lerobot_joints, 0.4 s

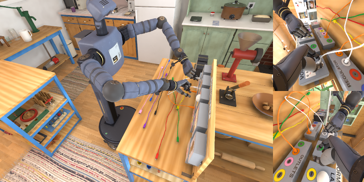R joints 98 35 -117 97 25 -16 9, 662 -61 1033, 82 0 -58, 0 100 0, 12, tips 15 27 124, 15 66 125, 6 43 74, -10 40 66, -21 39 59. L joints 100 40 -122 93 -4 -6 34, 684 121 1028, 85 -2 -53, 2 100 0, 2, tips 15 -35 125, 16 -60 126, 6 -44 74, -10 -40 66, -21 -39 60. Torso joints 745. Base. Camera 633 -747 1691, -32 64 -70, 92 39 -7
{"right_j1.pos": 98.1, "right_j2.pos": 35.4, "right_j3.pos": -116.7, "right_j4.pos": 97.2, "right_j5.pos": 25.4, "right_j6.pos": -15.7, "right_j7.pos": 8.7, "right_grip.pos": 13, "right_thumb_x.pos": 15.2, "right_thumb_y.pos": 27.4, "right_thumb_z.pos": 124.4, "right_index_x.pos": 15.2, "right_index_y.pos": 65.6, "right_index_z.pos": 125.3, "right_middle_x.pos": 6.2, "right_middle_y.pos": 43.2, "right_middle_z.pos": 73.9, "right_ring_x.pos": -9.6, "right_ring_y.pos": 39.8, "right_ring_z.pos": 66.0, "right_little_x.pos": -21.5, "right_little_y.pos": 39.3, "right_little_z.pos": 59.3, "left_j1.pos": 99.7, "left_j2.pos": 40.5, "left_j3.pos": -122.3, "left_j4.pos": 93.1, "left_j5.pos": -4.4, "left_j6.pos": -5.6, "left_j7.pos": 34.2, "left_grip.pos": 2, "left_thumb_x.pos": 15.3, "left_thumb_y.pos": -34.6, "left_thumb_z.pos": 125.3, "left_index_x.pos": 16.0, "left_index_y.pos": -59.7, "left_index_z.pos": 126.2, "left_middle_x.pos": 6.2, "left_middle_y.pos": -43.5, "left_middle_z.pos": 74.2, "left_ring_x.pos": -9.7, "left_ring_y.pos": -40.0, "left_ring_z.pos": 66.3, "left_little_x.pos": -21.0, "left_little_y.pos": -38.7, "left_little_z.pos": 60.0, "t1.pos": 744.5, "forward.pos": 0.0, "left.pos": 0.0, "turn_left.pos": 0.0}

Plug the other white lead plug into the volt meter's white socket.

{"right_j1.pos": 98.1, "right_j2.pos": 35.5, "right_j3.pos": -116.7, "right_j4.pos": 97.2, "right_j5.pos": 25.4, "right_j6.pos": -15.8, "right_j7.pos": 8.7, "right_grip.pos": 13, "right_thumb_x.pos": 15.1, "right_thumb_y.pos": 26.6, "right_thumb_z.pos": 123.7, "right_index_x.pos": 15.1, "right_index_y.pos": 65.0, "right_index_z.pos": 125.1, "right_middle_x.pos": 6.5, "right_middle_y.pos": 43.4, "right_middle_z.pos": 73.5, "right_ring_x.pos": -9.6, "right_ring_y.pos": 39.7, "right_ring_z.pos": 66.0, "right_little_x.pos": -20.7, "right_little_y.pos": 38.8, "right_little_z.pos": 59.5, "left_j1.pos": 99.7, "left_j2.pos": 40.5, "left_j3.pos": -122.3, "left_j4.pos": 93.1, "left_j5.pos": -4.4, "left_j6.pos": -5.7, "left_j7.pos": 34.2, "left_grip.pos": 0, "left_thumb_x.pos": 16.2, "left_thumb_y.pos": -52.7, "left_thumb_z.pos": 118.2, "left_index_x.pos": 18.1, "left_index_y.pos": -43.2, "left_index_z.pos": 119.1, "left_middle_x.pos": 6.2, "left_middle_y.pos": -43.5, "left_middle_z.pos": 71.2, "left_ring_x.pos": -9.7, "left_ring_y.pos": -40.0, "left_ring_z.pos": 62.1, "left_little_x.pos": -20.0, "left_little_y.pos": -38.7, "left_little_z.pos": 56.8, "t1.pos": 744.5, "forward.pos": 0.0, "left.pos": 0.0, "turn_left.pos": 0.0}
